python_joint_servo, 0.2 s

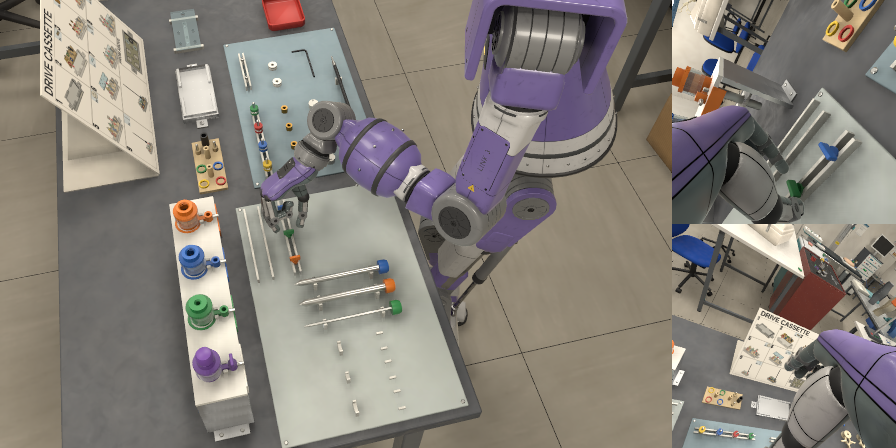R joints 120 24 -78 123 -100 102 -84, 355 3 479, 0 0 -100, 100 0 0, 96, tips 15 -12 123, 21 106 124, 4 106 125, -13 107 122. L joints 12 14 -33 102 -30 -91 44, 365 189 37, -15 39 -91, -94 -35 1, 17, tips 15 -24 125, 15 -69 126, 6 -43 74, -10 -40 66. Torso joints 532. Base. Camera 191 944 1141, 6 -57 -82, -99 -11 0
right.servo_j([2.088, 0.426, -1.357, 2.149, -1.743, 1.789, -1.467])
right.gripper.move(0.096)
right.move_thumb(0.015, -0.012, 0.123)
right.move_index(0.021, 0.106, 0.124)
right.move_middle(0.004, 0.106, 0.125)
right.move_ring(-0.013, 0.107, 0.122)
left.servo_j([0.212, 0.239, -0.582, 1.780, -0.522, -1.595, 0.763])
left.gripper.move(0.017)
left.move_thumb(0.015, -0.024, 0.125)
left.move_index(0.015, -0.069, 0.126)
left.move_middle(0.006, -0.043, 0.074)
left.move_ring(-0.010, -0.040, 0.066)
torso.move(0.532)
base.move(0.000, 0.000, 0.000)

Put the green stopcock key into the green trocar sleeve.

left.servo_j([0.201, 0.247, -0.578, 1.756, -0.521, -1.561, 0.780])
left.move_index(0.015, -0.068, 0.125)
left.move_middle(0.006, -0.044, 0.074)
left.move_ring(-0.010, -0.041, 0.065)
